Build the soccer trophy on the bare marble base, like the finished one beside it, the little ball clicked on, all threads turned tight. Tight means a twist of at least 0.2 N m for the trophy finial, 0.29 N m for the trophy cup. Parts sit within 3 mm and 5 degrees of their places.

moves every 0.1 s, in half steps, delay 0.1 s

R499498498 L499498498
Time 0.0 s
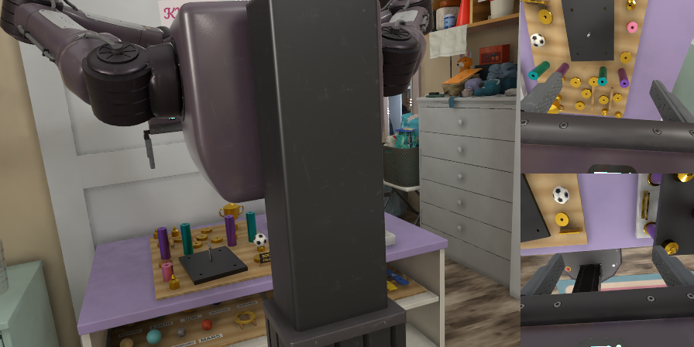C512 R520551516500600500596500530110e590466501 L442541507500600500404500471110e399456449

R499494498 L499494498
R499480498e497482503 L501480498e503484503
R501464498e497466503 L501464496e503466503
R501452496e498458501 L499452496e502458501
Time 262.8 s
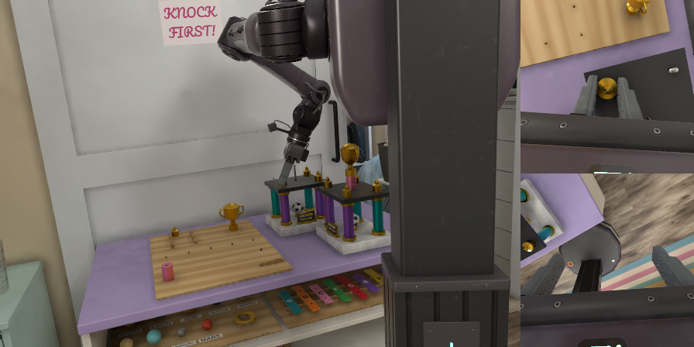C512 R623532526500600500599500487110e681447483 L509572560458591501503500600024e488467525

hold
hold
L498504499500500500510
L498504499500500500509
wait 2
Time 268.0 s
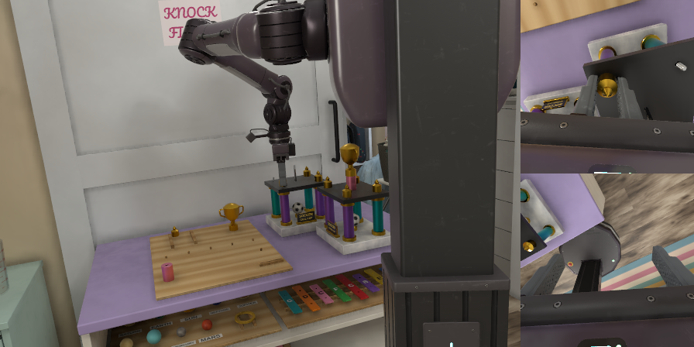C512 R623532526500600500599500487110e681448483 L510573560500600500523500597023e466467513

L499500498500602500500
L499500498500602500500e505500505
L499500498500602500500
L499502498500602500500e505502505
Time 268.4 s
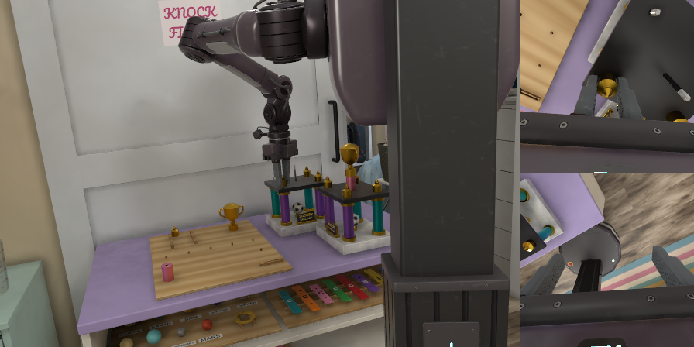C512 R623532525500600500599500487110e681447483 L510573560500600500585500553023e466466513

L499502498500600500500e503508503
L499502498500602500500
L499502498500602500500e508504506
L499502498500602500500
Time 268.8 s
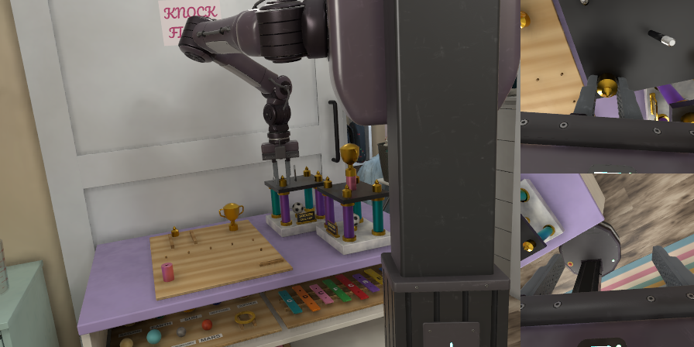C512 R623532525500600500599500487110e681447483 L510573560500600500597500477023e466466513

L499502498500602500500e508506506
L499502498501602502500
L499502498500602500500e505502505
L499502498500602500500e503510503
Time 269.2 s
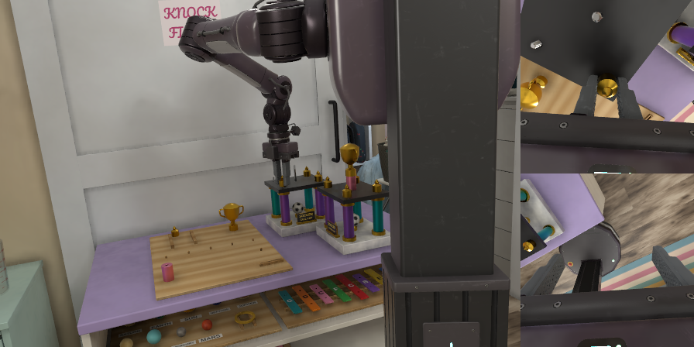C512 R623532525500600500599500487110e681447483 L510573560500600500553500415023e466466513

L499502498500602500510
L499502498500602500500e505502505
L499502498500596500500
L499502498500558500500
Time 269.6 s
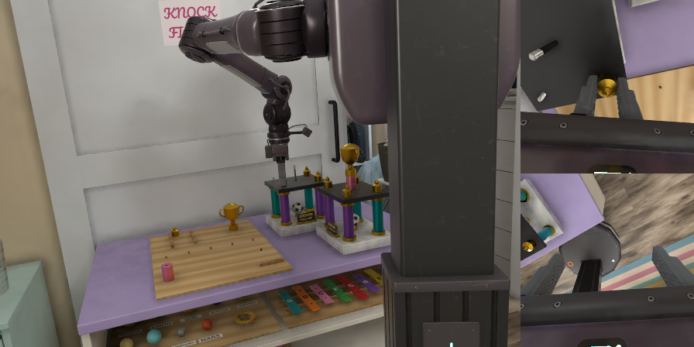C512 R623532526500600500599500487110e681447483 L510574560500600500479500402034e466466513

hold
L501498496500502500500
hold
hold
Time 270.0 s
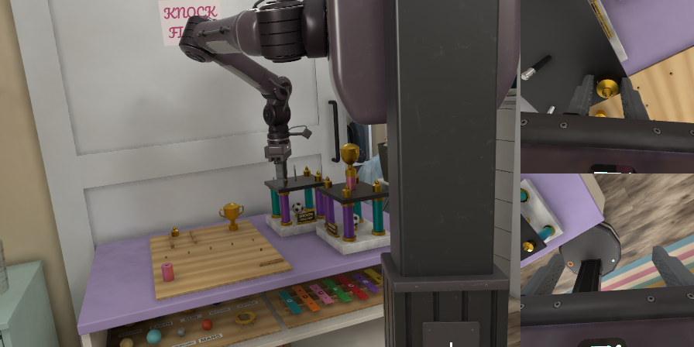C512 R623532525500600500599500487110e681447483 L510574560500600500471500404033e466466513

hold
L500498500500454500500
L501498498500408500500
L499500498501394502500
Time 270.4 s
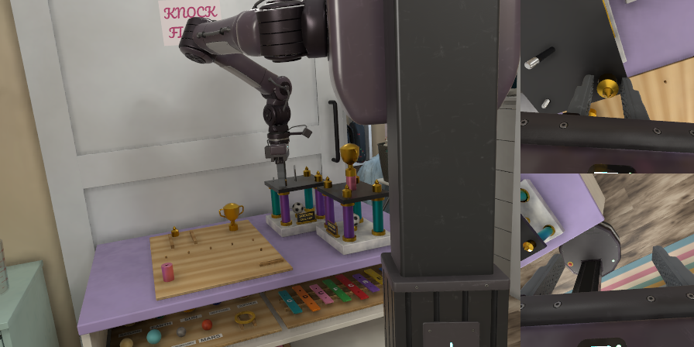C512 R623532526500600500599500487110e681447483 L510574560500600500506500400033e465468513

L499500498501392502500
L501498498502392499500
L501498498502392499500
L501498498500392500500
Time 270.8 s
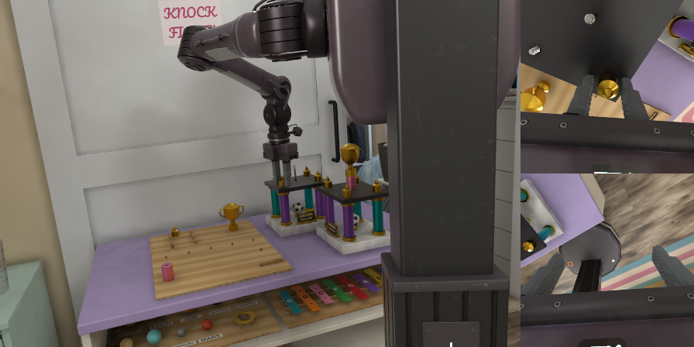C512 R623532526500600500599500487110e681447483 L510574560500600500578500437033e464473512

L499498496500390500500
L499498498500392500500e500512500
L499500498500392500500
L501498498500392500500
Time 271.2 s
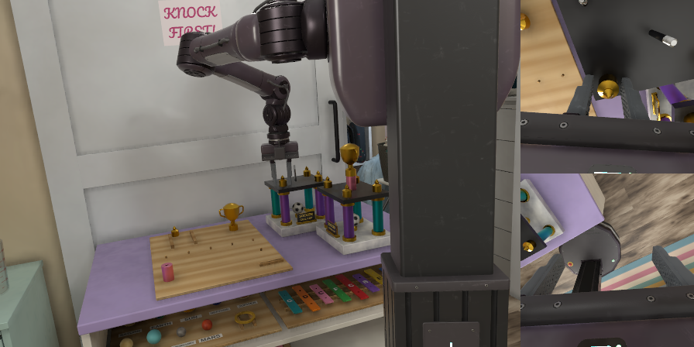C512 R623532526500600500599500487110e681448482 L510574560500600500599500516033e463476511

L501498498500392500500
L499498498500392500500e502510501
L499498498501392502500
L501500498501392502500
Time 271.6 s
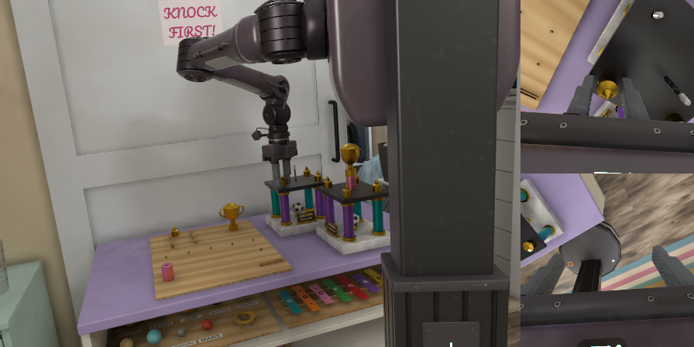C512 R623532526500600500599500487110e681447483 L510574560500600500555500584033e462479510

L501500498500392500500
L499498498500392500500e502508501
L499498496500392500500
L501498498500392500500
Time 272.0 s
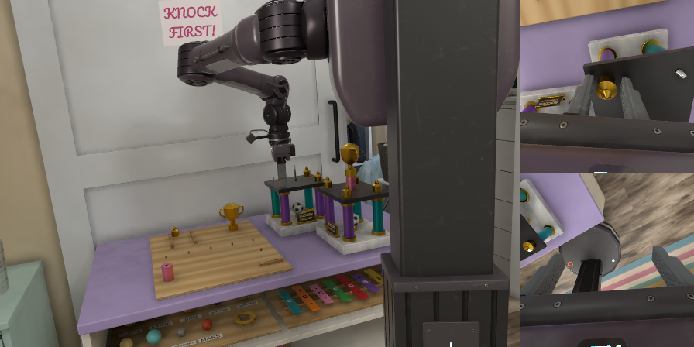C512 R623532526500600500599500487110e681448482 L510574560500600500475500597033e462481509

L501498498500392500479e505504505
L501498498500392500500
L501498498500400500500e505498505
L499500496500438500500
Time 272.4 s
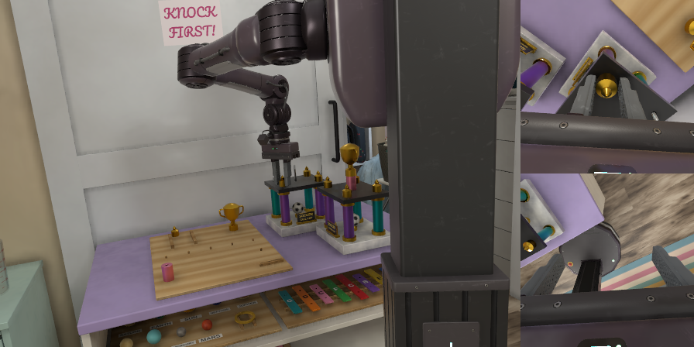C512 R623532526500600500599500487110e681448482 L510574560500600500413500549025e462482509

L499500498500486500500
L499500498500542500500e506492507
L499500498500588500500
L499500498501606502500
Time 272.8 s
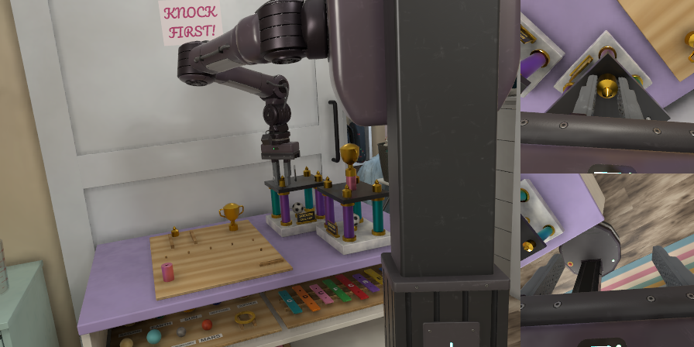C512 R623532525500600500599500487110e681448483 L510574560500600500428500569024e462480510

L499500498500608500500
L499500498500608500500e506486507
L499500498502610499500
L498500499500608500500
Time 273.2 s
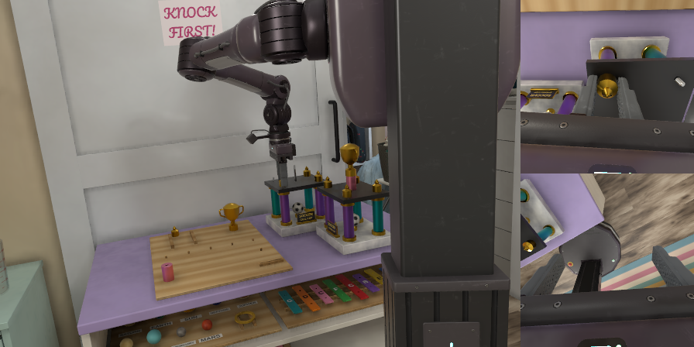C512 R623532525500600500599500487110e681448482 L510574560500600500503500600024e462477510

L498500499500608500500e508484508
L499500498500608500500
L499500498500608500500
L499500498500608500500
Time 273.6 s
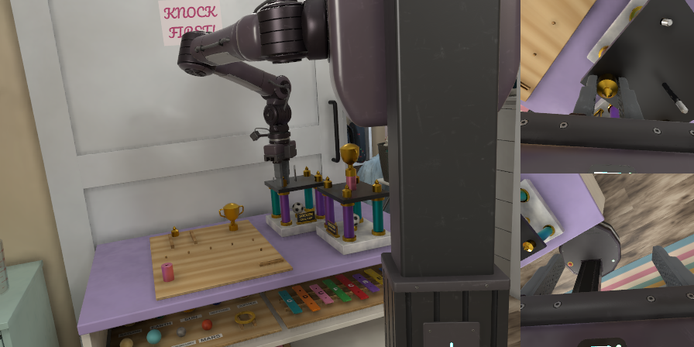C512 R623532525500600500599500487110e681448483 L510574560500600500576500565024e463474511

L499498498500610500500
L499498498500608500500
L499498498500608500500
L499498498500610500500
